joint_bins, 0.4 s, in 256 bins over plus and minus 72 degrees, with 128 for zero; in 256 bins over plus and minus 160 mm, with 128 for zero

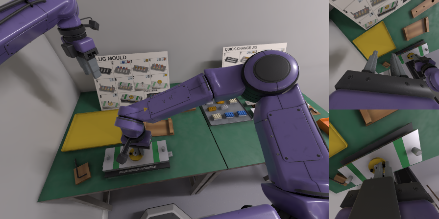R joints 119 9 65 108 93 76 -98, 372 43 88, 0 0 -100, -28 -96 0, 9. L joints 126 21 66 55 -13 -126 -146, 599 181 321, 0 0 -100, -65 -76 0, 38. Torso joints 681. Base. Camera 128 -13 596, 66 -11 -74, -17 -99 0

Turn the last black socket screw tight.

130 127 126 128 130 126 212 0 128 128 128 128 128 128 128 102 128 128 128 128
